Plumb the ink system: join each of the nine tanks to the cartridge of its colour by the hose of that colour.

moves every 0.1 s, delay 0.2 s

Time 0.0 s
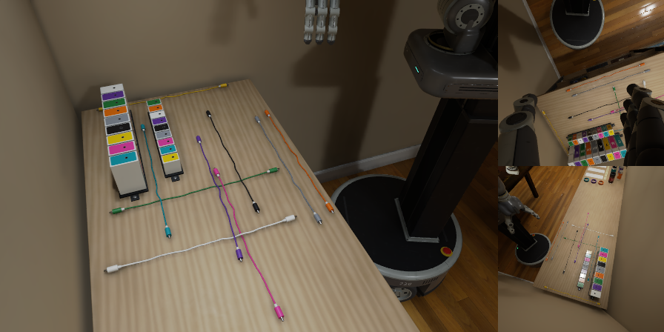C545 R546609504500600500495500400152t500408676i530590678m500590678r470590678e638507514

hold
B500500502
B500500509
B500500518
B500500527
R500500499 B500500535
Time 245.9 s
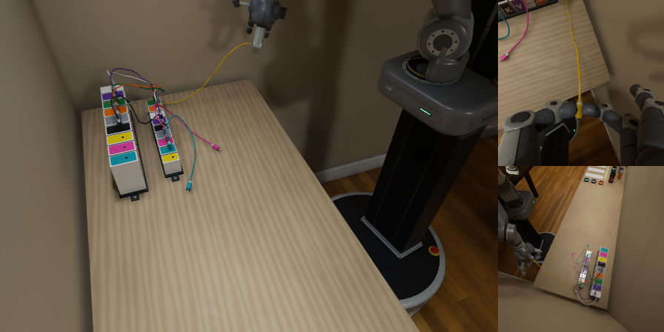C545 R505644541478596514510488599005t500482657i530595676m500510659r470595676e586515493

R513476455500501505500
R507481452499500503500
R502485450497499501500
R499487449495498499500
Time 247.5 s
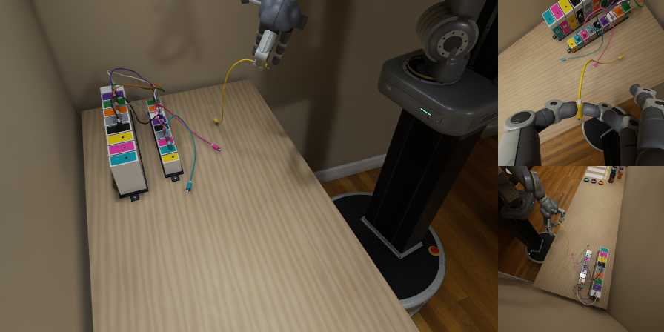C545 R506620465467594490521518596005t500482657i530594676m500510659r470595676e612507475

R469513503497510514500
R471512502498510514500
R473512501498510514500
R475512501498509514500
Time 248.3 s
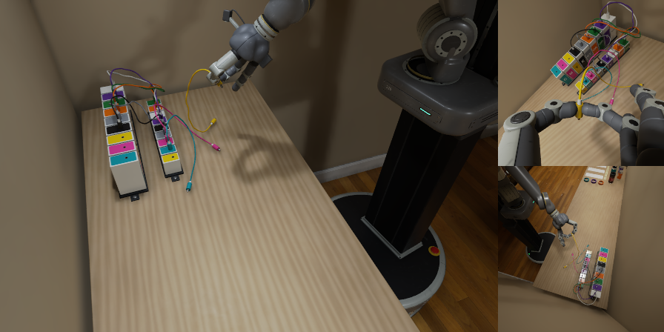C545 R476632464430571495536542583005t500482657i530594676m500510659r470595676e591511478

R477510500500508513500
R476509500500509514500
R475509498499509514500
R475510497500509514500
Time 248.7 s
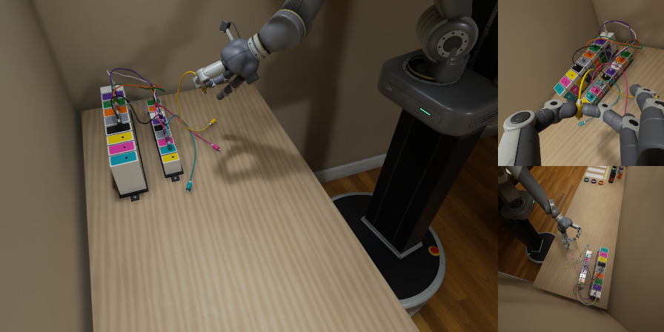C545 R466636464418557503538550578005t500482657i530594676m500510659r470595676e579516476

R473510497500509514500
R471510497500509515500
R469510496501509516500
R466511495503509515500
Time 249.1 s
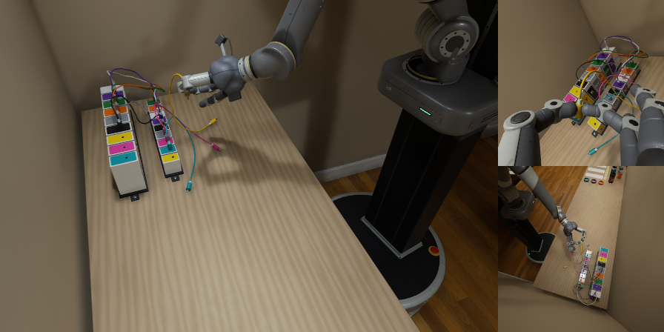C545 R454639463409539514537558572005t500482657i530595676m500510659r470595676e562526473

R466511495507508513500
R467511495513506510500
R469510495516504507500
R471509496518503503500
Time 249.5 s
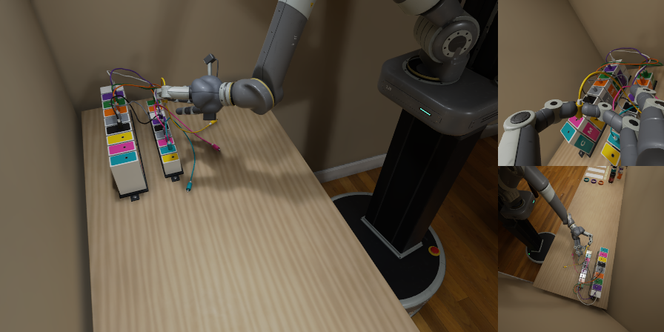C545 R440643461405518527532563571005t500482657i530595676m500510659r470595676e546543465

R473509497518502499500
R474509498518500495500
R476510498517499494500
R477513498517499493500
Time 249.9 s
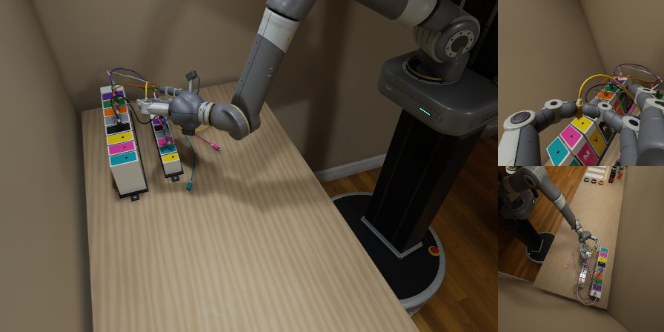C545 R427646459406505534533544583005t500482657i530595676m500510659r470595676e537558457

R476518497518499493500
R476522497517499493500
R478524497514499494500
R482522498509499496500
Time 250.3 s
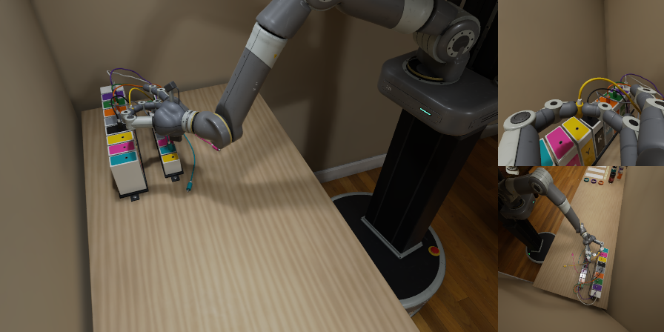C545 R416652458406505535535517592005t500482657i530595676m500510659r470595676e534568453

R487519499504499498500
R492514500
R496508500t500521487m500467476
R498503500
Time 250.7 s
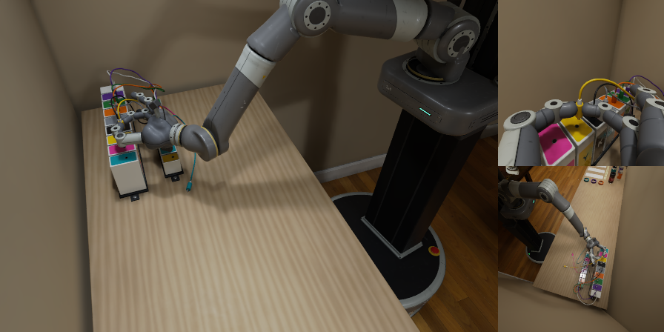C545 R408661456406505535535501594005t500482657i530595676m500510659r470595676e530580451

hold
hold
hold
hold
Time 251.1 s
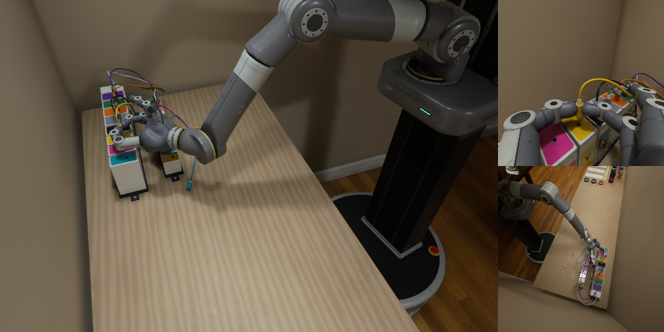C545 R407664456406505534534501594005t500482657i530595676m500510659r470595676e529582451

R500503501
R500505500501500500500
R500506500
R500505500t500522486m500467474
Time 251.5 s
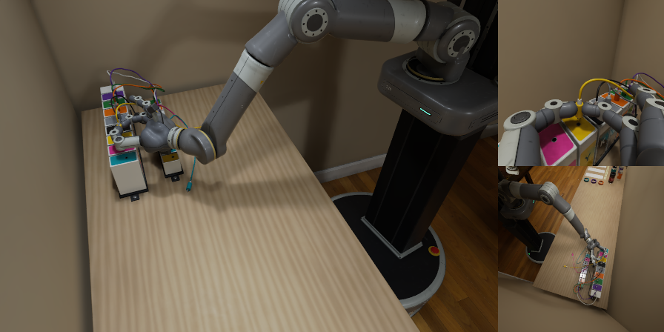C545 R407664456406505534534501594005t500482657i530595676m500510659r470595676e529583451

R501505500
R500506500
R500507500
R500509501
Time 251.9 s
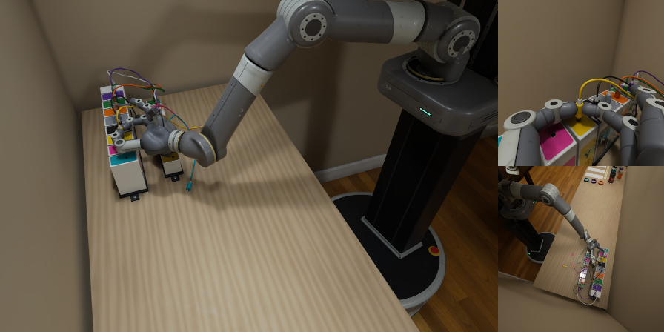C545 R407667456406505534534501594005t500483657i530595676m500510659r470595676e529585451

R500513501
R500516501
R501520500
R501523501
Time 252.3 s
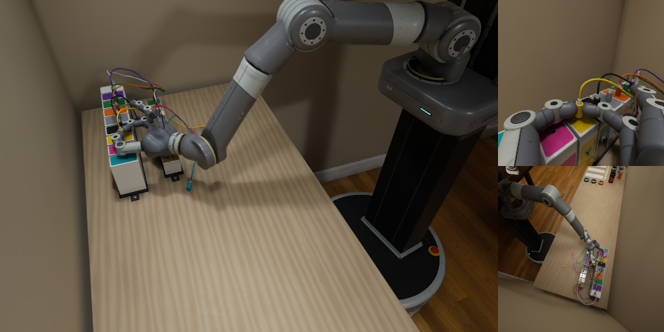C545 R406668456406504534534501594005t500483657i530595676m500510659r470595676e529587451

R501520501
R501519501
R501512501
R500505501
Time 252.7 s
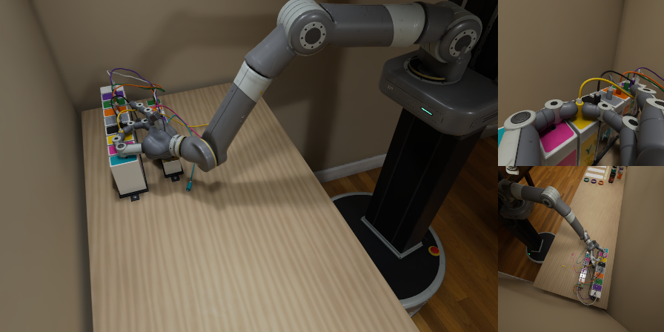C545 R407669456406503534534501594004t500483657i530595676m500510659r470595676e528589450

R500504501
R500504501
hold
hold
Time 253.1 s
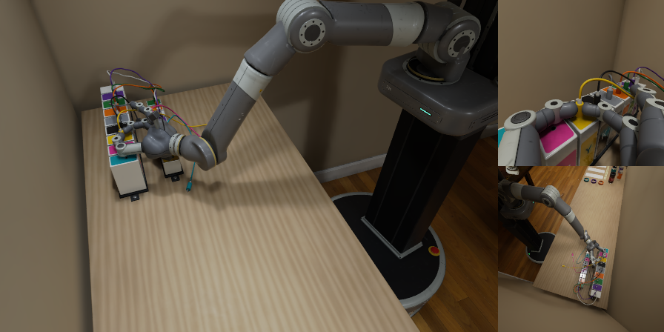C545 R407669456406505534534501594004t500483657i530595676m500510659r470595676e529587450

R500503501t500519489i500503499m500470478r500503499
R500502501t500507495i500514493m500487490r500514492
Rt500492501i500518490m500510499r500517490
Rt500487501i500521486m500518501r500516490
Rt500486502i500518487m500520502r500516489
R500499500m500512502r500512491
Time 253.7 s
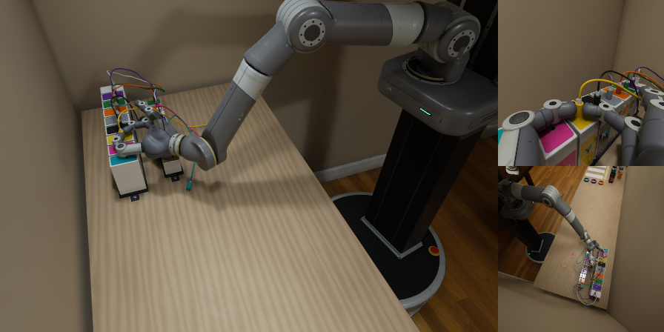C545 R407670456406505534534501594011t500479657i530609668m500514658r470609669e529587450

Rt500496500i500506495m500504500r500509493
R502498499
R508497495499500499500t500501500m500499500
R514495489498500498500
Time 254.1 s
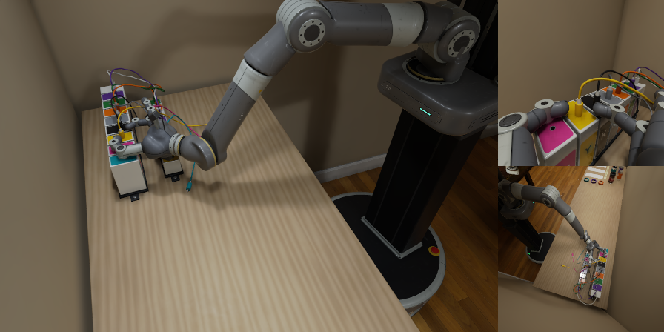C545 R407669456406505534534501594038t500468658i530624657m500529660r470624658e529587450

R517491481494500496500e506475499
R517489476490501492500r500501499e508468501
R515487476488501490500
R514487477487501489500r500502498
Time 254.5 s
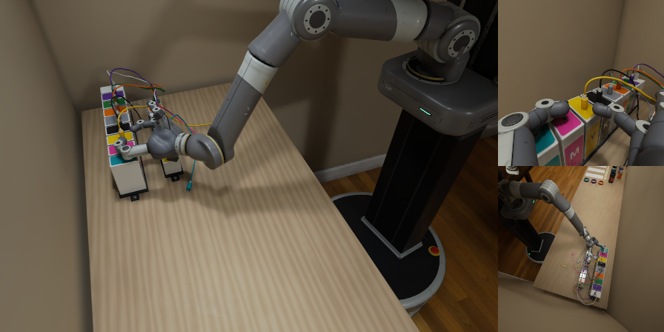C545 R413667450406512533534505594036t500469658i530624657m500529660r470623658e530580450

R514486480486501488500r500503496
R516484483486500488500
R521481492489498487500r500506494
R525479502492495486500r500504496
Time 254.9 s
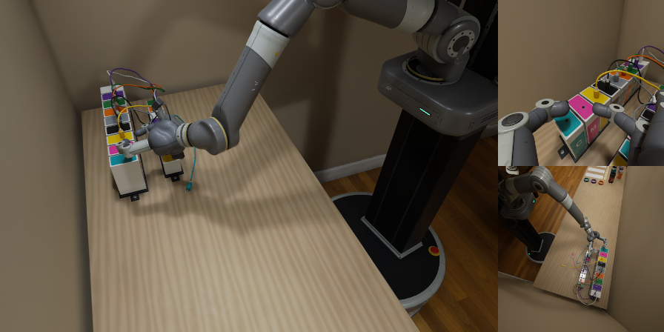C545 R418662442410531530536516592036t500469658i530624657m500529660r470622659e535565452

R528480517497491487500r500503497
R530483528503488488500
R528491534505486488500e524467533
R524498535505486489500r500503497e519476534
